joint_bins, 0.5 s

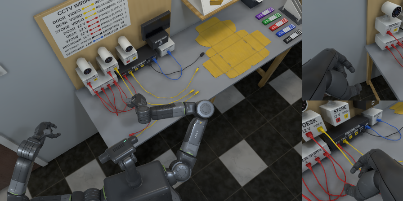R joints 130 44 -89 125 -118 87 -38, 557 -102 934, 43 52 -74, 72 -69 -7, 15, tips 14 26 124, 15 69 125, 7 43 74, -10 40 66, -21 39 59. L joints 154 75 -87 111 -78 87 -115, 466 298 1054, 11 -46 -88, -97 -24 0, 17, tips 15 -25 124, 15 -70 125, 6 -43 74, -10 -40 66, -21 -39 59. Torso joints 98. Base. Camera -115 -40 2246, 44 -12 -89, -32 -95 -3

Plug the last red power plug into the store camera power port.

105 157 129 141 119 62 69 40 128 128 128 128 128 128 128 128 128 128 128 128 128 128 128 128 128 128 128 128 128 128 44 128 128 128 128 128 128 128 128 128 128 128 128 128 128 128 128 128 128 128
